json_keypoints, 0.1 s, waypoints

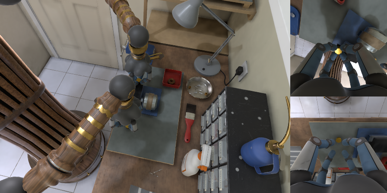R 517 237 132, 0 0 -100, 39 92 0, 40, tips 0 -30 179, 29 0 179, 0 30 179, -29 0 179. L 430 451 134, 0 0 -100, 100 9 0, 18, tips 0 20 179, 20 1 179, 2 -18 178, -18 0 178. Camera 722 25 876, -24 43 -87, 83 55 4
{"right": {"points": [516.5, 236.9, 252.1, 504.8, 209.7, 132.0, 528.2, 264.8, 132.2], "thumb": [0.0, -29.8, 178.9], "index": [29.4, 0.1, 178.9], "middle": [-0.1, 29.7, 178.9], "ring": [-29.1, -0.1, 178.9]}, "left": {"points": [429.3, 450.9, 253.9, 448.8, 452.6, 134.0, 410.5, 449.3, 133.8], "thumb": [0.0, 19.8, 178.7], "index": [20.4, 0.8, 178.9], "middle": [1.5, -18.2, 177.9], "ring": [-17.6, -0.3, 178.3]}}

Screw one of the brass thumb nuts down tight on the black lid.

{"right": {"points": [516.8, 238.7, 232.2, 505.3, 211.6, 112.1, 528.6, 266.5, 112.3], "index": [29.9, 0.1, 179.1], "middle": [-0.1, 29.8, 179.3], "ring": [-29.5, -0.1, 179.0]}, "left": {"points": [429.0, 452.3, 254.5, 440.8, 454.2, 134.5, 416.9, 451.8, 134.5], "thumb": [0.0, 14.8, 175.7], "index": [12.4, 1.8, 174.9], "middle": [1.5, -11.2, 173.9], "ring": [-10.6, -0.3, 174.3]}}
